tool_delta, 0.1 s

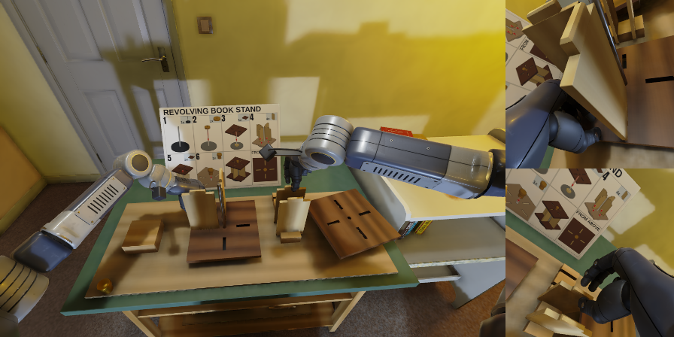R 107 419 437, 0 100 0, -8 0 100, 15, tips 14 32 124, 24 62 125, 6 62 126, -10 40 66, -22 39 60. L -165 545 439, 9 99 -14, -84 0 -54, 2, tips 15 -34 124, 16 -59 125, 6 -44 74, -10 -40 66, -21 -39 60. Base. Camera 606, 0 64 77, 100 0 0

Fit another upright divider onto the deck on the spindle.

R500500513500500500492t501504500i500496500m500494499r500500499l500500500 L500500500500500500501t500500500i500500500m500500501r500500501l499501500 B500500500
